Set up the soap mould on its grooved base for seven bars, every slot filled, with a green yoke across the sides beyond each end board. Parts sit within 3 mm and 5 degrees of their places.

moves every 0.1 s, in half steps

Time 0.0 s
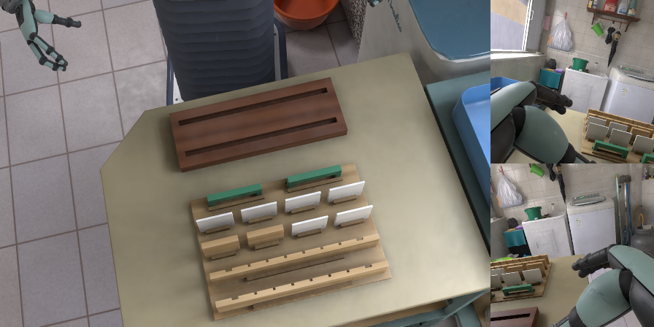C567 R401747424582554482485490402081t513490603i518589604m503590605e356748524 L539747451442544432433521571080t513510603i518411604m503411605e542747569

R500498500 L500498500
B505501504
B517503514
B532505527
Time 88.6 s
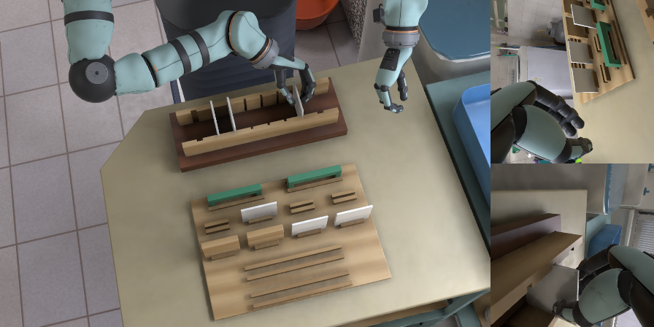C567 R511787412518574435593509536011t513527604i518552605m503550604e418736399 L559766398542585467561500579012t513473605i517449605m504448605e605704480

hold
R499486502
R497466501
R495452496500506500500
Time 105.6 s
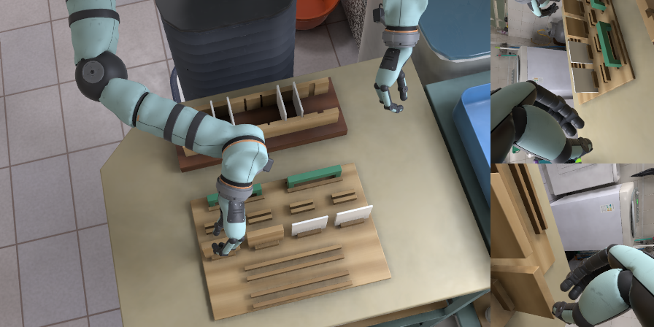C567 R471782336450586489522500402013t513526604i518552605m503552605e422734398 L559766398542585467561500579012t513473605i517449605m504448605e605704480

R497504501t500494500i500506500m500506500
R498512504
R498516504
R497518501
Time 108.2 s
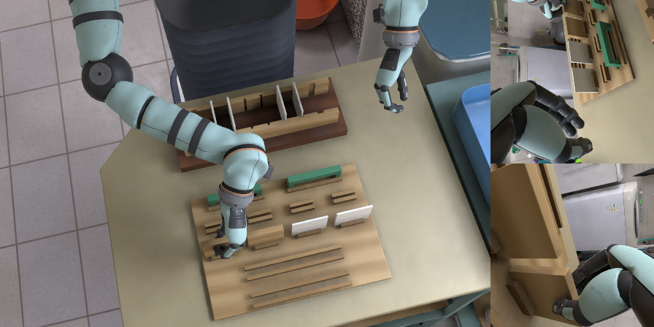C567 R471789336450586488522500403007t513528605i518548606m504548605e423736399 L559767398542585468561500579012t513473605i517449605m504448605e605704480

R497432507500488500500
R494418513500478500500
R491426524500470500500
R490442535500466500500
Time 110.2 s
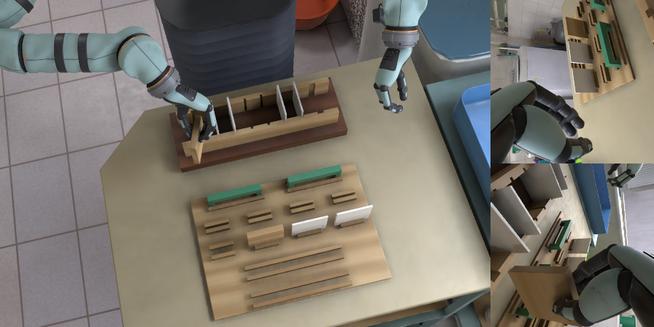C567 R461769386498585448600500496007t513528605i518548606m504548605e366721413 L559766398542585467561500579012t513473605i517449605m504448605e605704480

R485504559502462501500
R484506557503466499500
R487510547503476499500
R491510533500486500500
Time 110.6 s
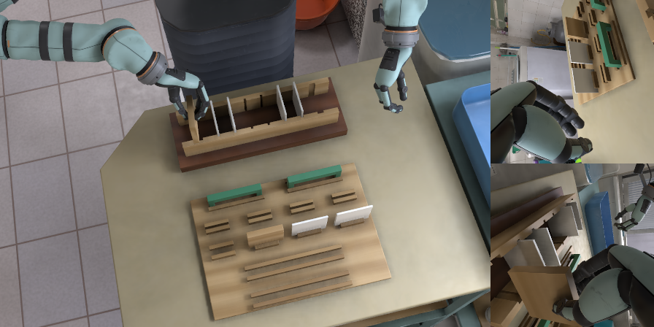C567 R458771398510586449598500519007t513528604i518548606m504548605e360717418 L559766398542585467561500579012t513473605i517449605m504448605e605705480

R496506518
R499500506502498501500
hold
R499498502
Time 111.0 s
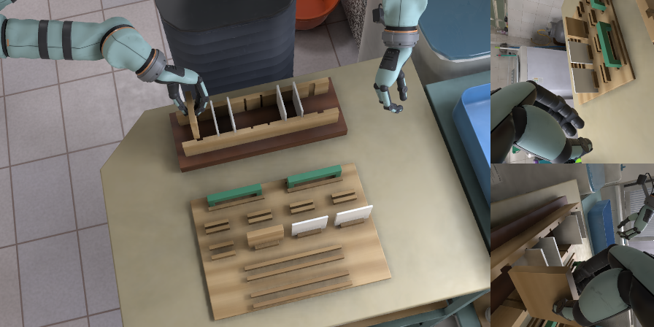C567 R458772400511586450598500522007t513528604i518548606m504548605e360717418 L559766398542585468561500579012t513473605i517449605m504448605e605705480

hold
hold
R499502506493494497500
R499508511486490493500
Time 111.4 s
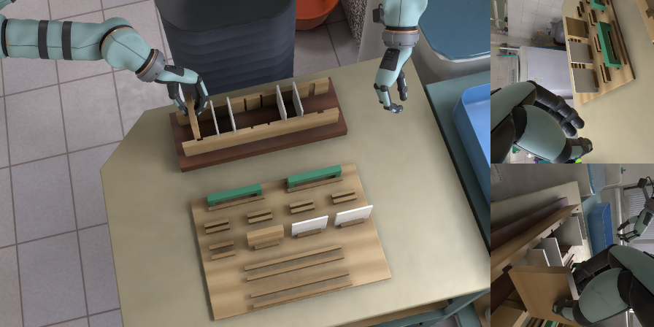C567 R458773400514584447597499525007t513528604i518548606m504548605e359717419 L559766398542585468561500579012t513473605i517449605m504448605e605705480

R499508511489494495500
R499506506494498499500
R500504504
R500504504498500499500
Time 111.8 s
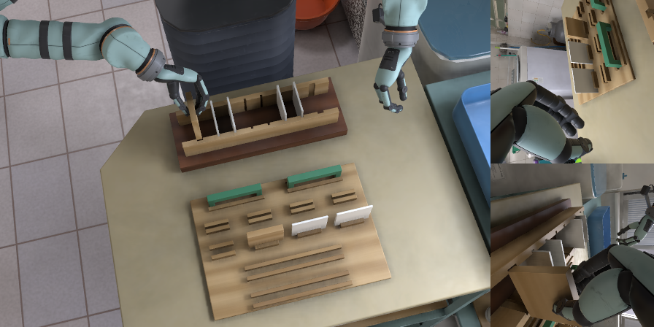C567 R458775401516581444596499527007t513528604i518548606m504548605e358720421 L559766398542585468561500579012t513473605i517449605m504448605e605705480

R499502506
R497500505
R499500502504500502500
R501502498508500502500
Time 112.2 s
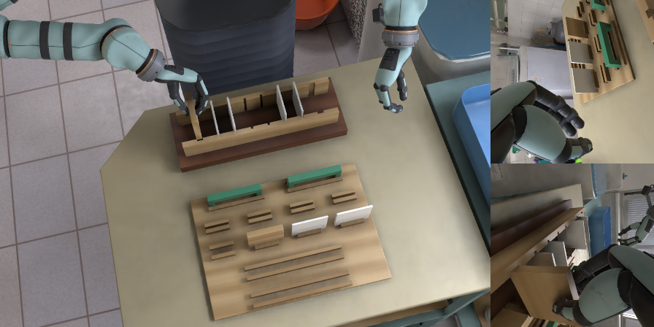C567 R458776401516582445596499527007t513528604i518548606m504548605e358721421 L559766398542585467561500579012t513473605i517449605m504448605e605705480

R502502496510500502500
R500502496508500502500
R500504496506500501500
R500508496506500501500
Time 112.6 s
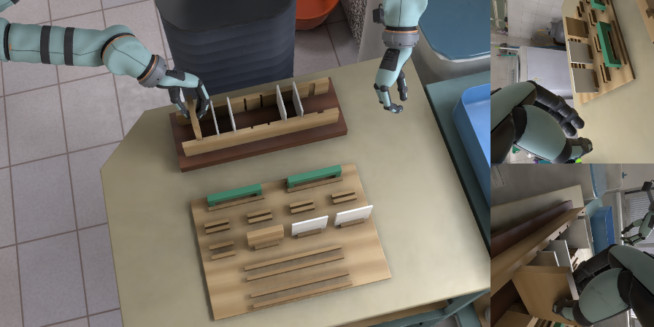C567 R458777400515586450596498527007t513528604i518548606m504548605e359719419 L559766398542585468561500579012t513473605i517449605m504448605e605705480

R501504498
R500498500502500501500
hold
R499498502
hold
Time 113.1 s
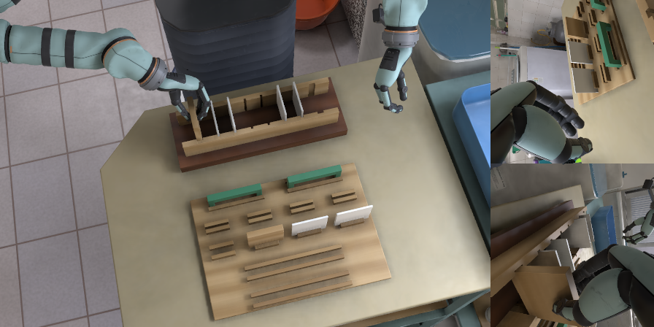C567 R458778400515586452596498527007t513528604i518548606m504548605e360719418 L559766398542585468561500579012t513473605i517449605m504448605e605705480

hold
hold
R501498503
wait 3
R499512502
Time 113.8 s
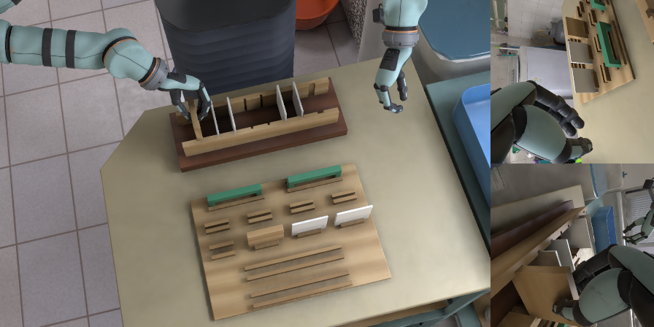C567 R458778400515586452596498527007t513528604i518548606m504548605e360720418 L559766398542585468561500579012t513473605i517449605m504448605e605705480

R499526502
R499530502
R501530503
R499522502
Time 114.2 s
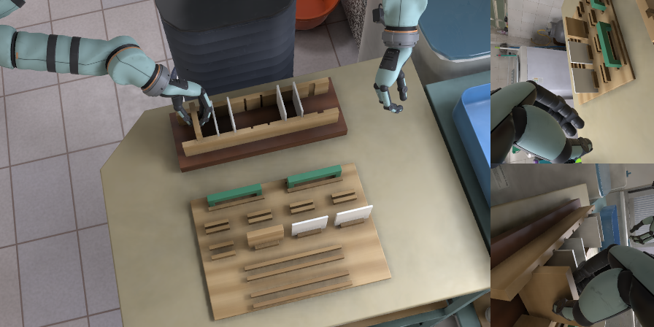C567 R458785400515586452596498527007t513528604i518548606m504548605e361725419 L559766398542585468561500579012t513473605i517449605m504448605e605705480

R498512504
R499504502
hold
hold
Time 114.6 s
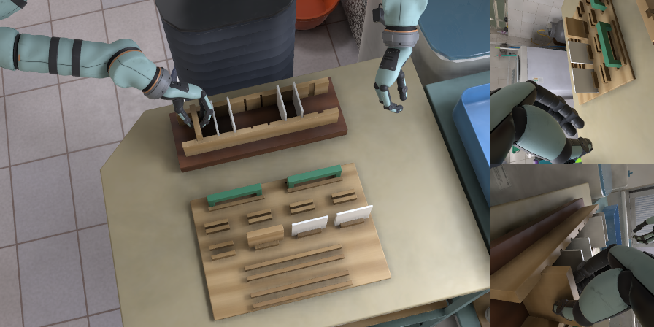C567 R458787400515586452596498527007t513528605i518548606m504548605e361726419 L559766398542585468561500579012t513473605i517449605m504448605e605705480

Rt499502500i499500500m499500500
Rt500501500i499500500m499500500
Rt500499500i500501500m500501500
hold
Rt500499500i501502500m501502500
Rt500498500i500502500m501502500
Rt500494500i500507500m500507500
Rt500495500
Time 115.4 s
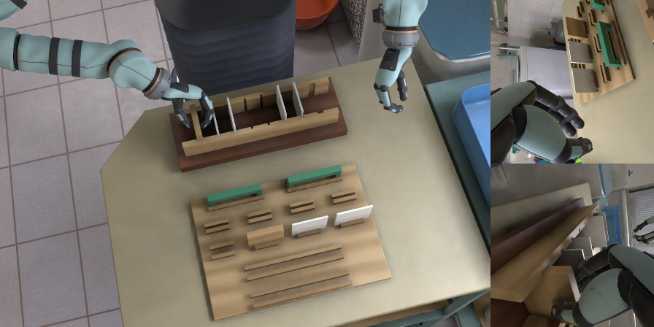C567 R458787400515586452596498527014t513525605i518552606m504552606e361726419 L559766398542585468561500579012t513473605i517449605m504448605e605705480

Rt500498500i500504500
hold
R499494502
R499478502
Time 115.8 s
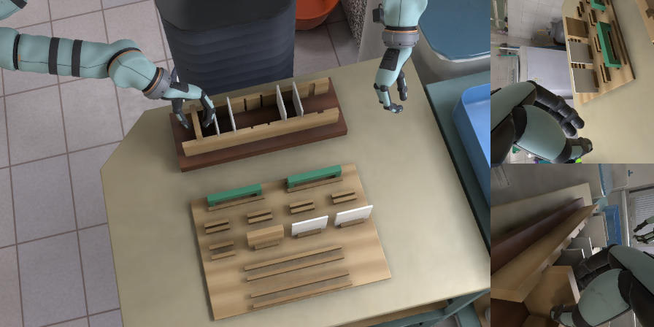C567 R458787400515586452596498527021t513522605i518556606m504556605e361726419 L559766398542585468561500579012t513473605i517449605m504448605e605705480

R500460500
R505448494500506500500
R511448485500516500500
R518466475499526502500
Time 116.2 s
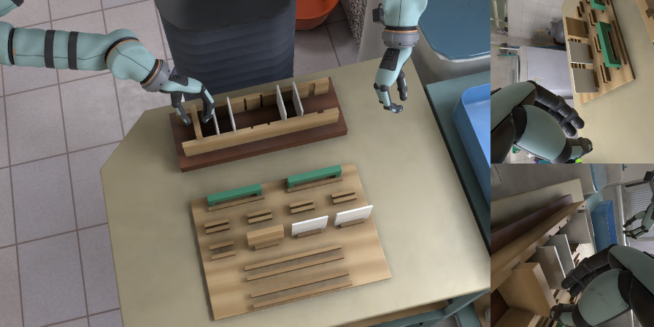C567 R459777398512586451598499521021t513523605i518556606m504556606e361721417 L559766398542585467561500579012t513473605i517449605m504448605e605705480

R524486467497532501500
R529496463497536501500
R529498463497536501500
R528498464497536501500
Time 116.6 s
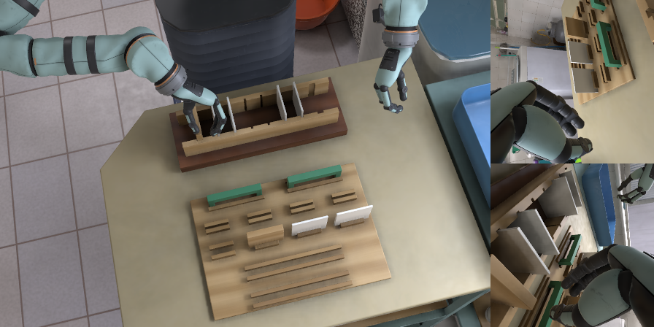C567 R465776390498586449600500496021t513523605i518556606m504556606e370729412 L559766398542585468561500579012t513473605i517449605m504448605e605705480

R526498464497536501500
R527498462497536501500
R529496463497538501500
R529498463496538503500
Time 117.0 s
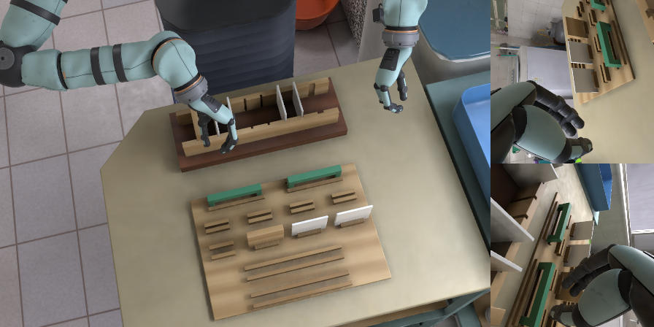C567 R470776381483586451595501468021t513523605i518556606m504556606e382736407 L559766398542585468561500579012t513473605i517449605m504448605e605705480

R529498463496536503500
R527498462496536500500
R527498462497536501500e567514485
R527498462496536503500e569510486
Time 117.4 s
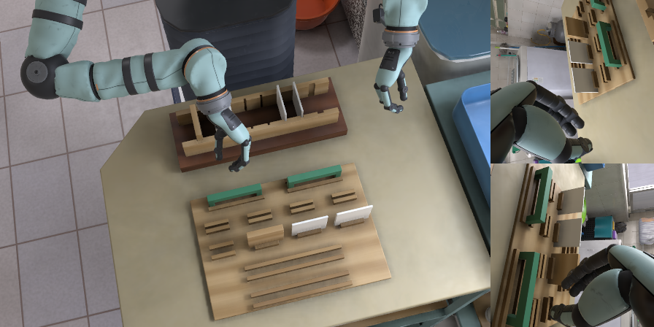C567 R476776372469585457582501443021t513523605i518556606m504556606e396740403 L559766398542585468561500579012t513473605i517449605m504448605e605705480

R526498464496536503500e569510490
R527498462497536501500
R527498462497536501500
R527498462497536501500
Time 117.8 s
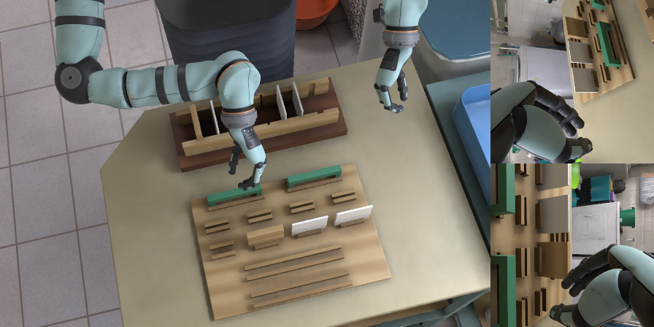C567 R482776364457584466563501423021t513523605i518556606m504556606e412742402 L559766398542585468561500579012t513473605i517449605m504448605e605704480

R525498461497534501500
R525498461496534503500
R525500461496536503500
R527502457497536501500
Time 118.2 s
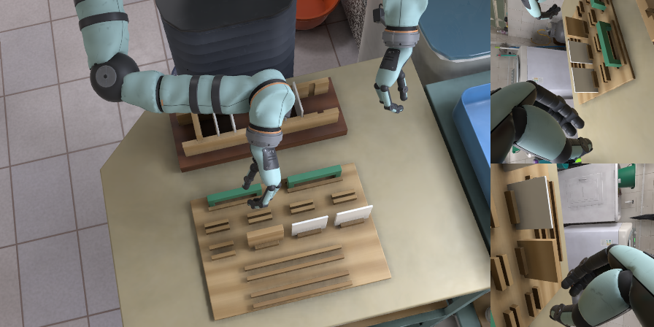C567 R488776355448582478540501408021t513523605i518556606m504556606e428742402 L559766398542585468561500579012t513473605i517449605m504448605e605704480

R526506450497532501500
R521514450497522501500
R515520454496512498500
R508518464496504498500
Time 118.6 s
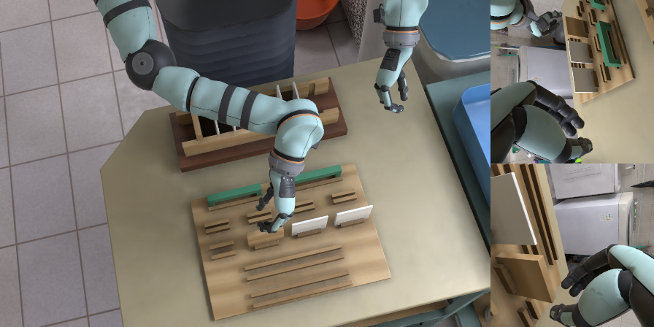C567 R493780345444582488522501403021t513523605i518556606m504556606e444736405 L559767398542585468561500579012t513473605i517449605m504448605e605704480

R501512474
R498506486
hold
hold
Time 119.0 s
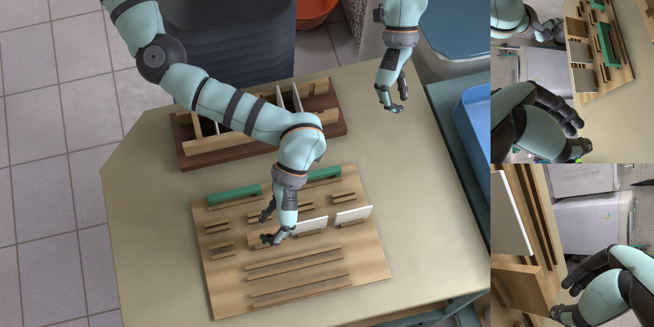C567 R494782341444582487522500403021t513523605i518556606m504556606e448734406 L559766398542585467561500579012t513473605i517449605m504448605e605704480

hold
hold
hold
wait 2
R496508503t500498500i500502500m500501500
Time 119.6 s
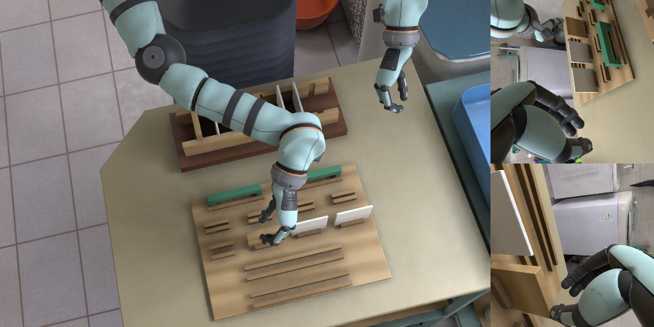C567 R494782341444582487523500403021t513523605i518556606m504556606e448734406 L559766398542585468561500579012t513473605i517449605m504448605e605704480

R494520504
R494528504
R496528503
R499524502
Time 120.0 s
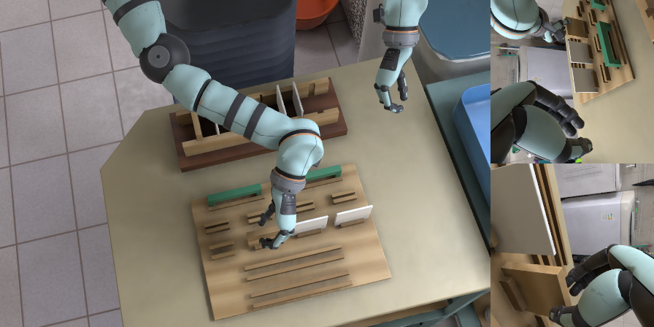C567 R493789341444582487522500403024t513521605i518558606m504557606e449736407 L559767398542585468561500579012t513473605i517449605m504448605e605704480

R498518504
R496508503
R496500503
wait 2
Rt501507500i500494500m500494500
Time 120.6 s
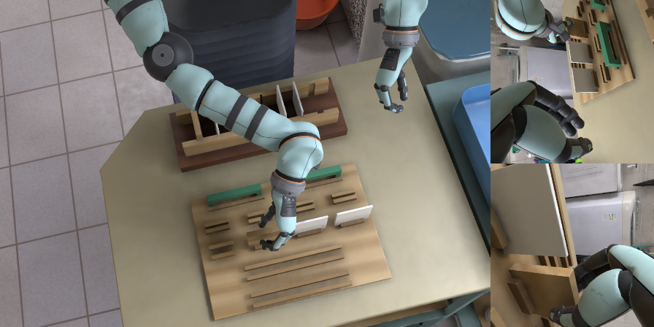C567 R493791341444582487523500403024t513521605i518558606m504557606e451736408 L559766398542585467561500579012t513473605i517449605m504448605e605704480

Rt501510500i500492500m500490500
Ri500491500
hold
Rt500504499
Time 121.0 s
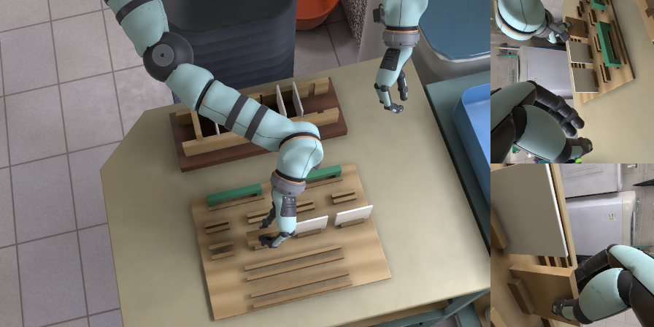C567 R493791341444582487523500403009t513528605i518550606m504550606e451736408 L559766398542585468561500579012t513473605i517449605m504448605e605704480

Rt500506498i500496499m499495498
Rt500509497i499494498m499494497
Rt500511496i499494497m499493496
Rt500513495i499494497m500493495
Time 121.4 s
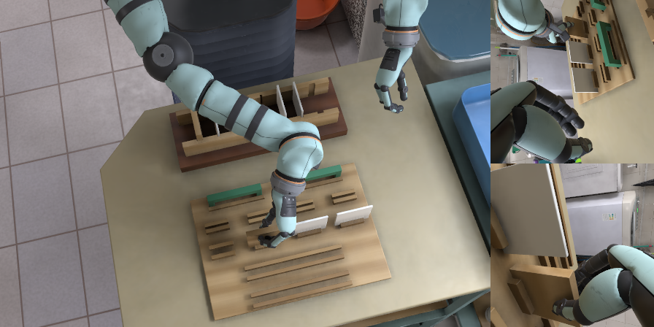C567 R493791341444582487523500403007t513528605i517548605m502548605e451736408 L559767398542585468561500579012t513473605i517449605m504448605e605704480

Rt500515495i500494497m501493495
hold
hold
R496476503
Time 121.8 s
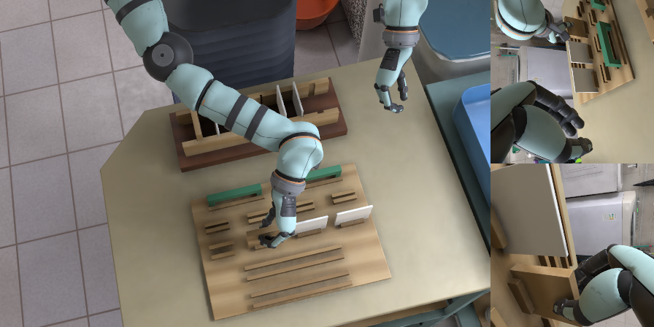C567 R493791341444582487523500403007t513529605i518549605m502548604e451736408 L559767398542585468561500579012t513473605i517449605m504448605e605704480

R496452503500498500500
R495432506500490500500e462482473
R496420514500480500500e447480466
R505424527500470500500
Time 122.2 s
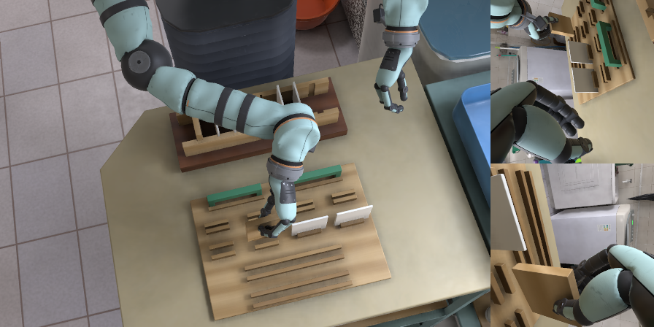C567 R494776342446582480533499406007t513529605i518549605m502548604e442734403 L559767398542585467561500579012t513473605i517449605m504448605e605704480

R516438541500464500500
R529462556500464500500
R539482567502464501500
R546492572502462501500
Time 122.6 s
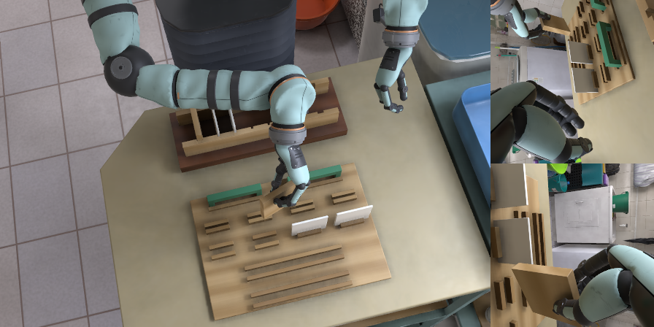C567 R501769354454582466558499419007t513529605i518549605m502548604e435734401 L559766398542585467561500579012t513473605i517449605m504448605e605704480

R547496575500462500500
R545498574500462500500
R545498574502462501500e506500501
R545496574502462501500e509496500
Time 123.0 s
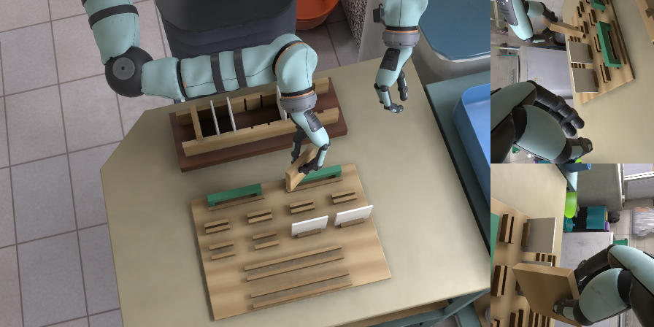C567 R512769370465582454579500439007t513529605i518549605m502548604e434736401 L559767398542585468561500579012t513473605i517449605m504448605e605705480

R546496572500462500500e510498502
R546496572501462498500e512498503
R541496572503462499500
R531498570502462501500
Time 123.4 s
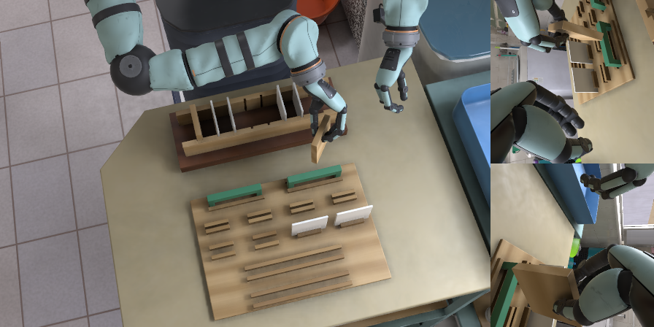C567 R522769385479582446593500464007t513529605i518549605m502548604e437736402 L559767398542585468561500579012t513473605i517449605m504448605e605705480

R521498569500462500500
R507500565501462498500
R497502563503462499500
R489502561502462501500
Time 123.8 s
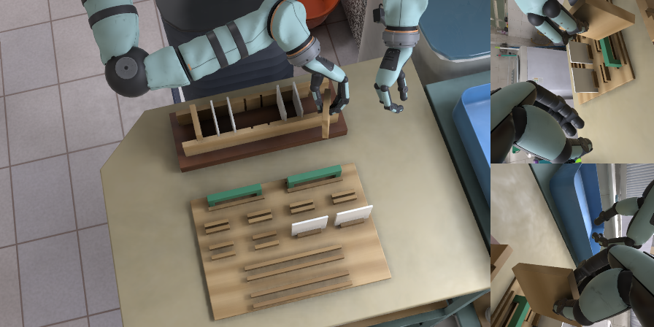C567 R525769399496582443600500493007t513529605i518549605m502548604e434736401 L559766398542585467561500579012t513473605i517449605m504448605e605705480

R485502561500464500500
R483504560500464500500
R483504556500466500500e477494493
R486508544502476501500
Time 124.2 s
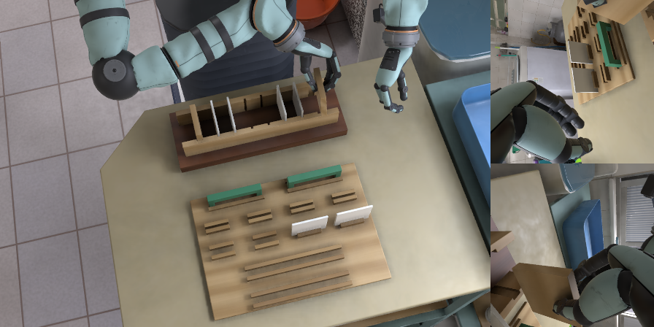C567 R522771411511581443598500518007t513529605i518549605m502548604e429736400 L559766398542585467561500579012t513473605i517449605m504448605e605705480

R489510532502486501500
R493506519
hold
hold
hold
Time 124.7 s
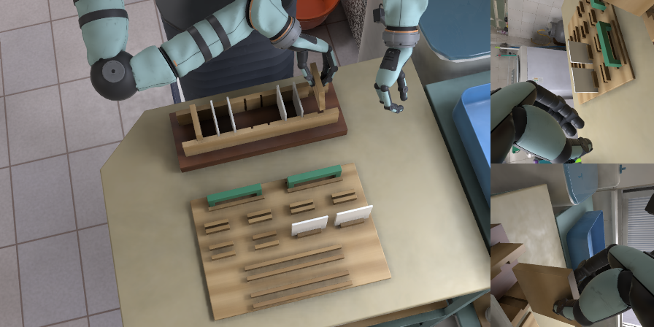C567 R521772414513582444598500522007t513529605i518549605m502548604e428737400 L559766398542585468561500579012t513473605i517449605m504448605e605705480

hold
hold
R498496499
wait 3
R498504508493498506500
